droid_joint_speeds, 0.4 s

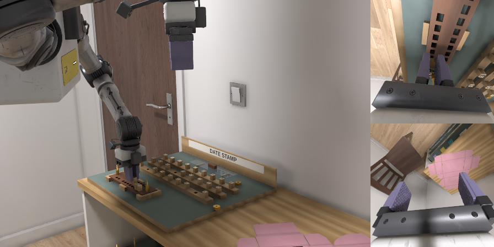R joints 139 75 -120 126 -70 98 -131, 365 -367 1400, 0 0 -100, 0 100 0, 94. L joints 7 64 -68 123 29 -65 10, 203 304 916, 0 0 -100, 83 55 0, 13. Torso joints 661. Base. Camera 332 -1241 1513, 4 96 -26, 100 -5 -4

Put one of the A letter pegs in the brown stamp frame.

[0.00, 0.00, 0.00, 0.00, 0.00, 0.00, 0.00, 0.00, -0.01, -0.03, -0.01, -0.07, -0.02, 0.04, -0.02, 1.00, 0.000, 0.000, 0.000, 0.000]
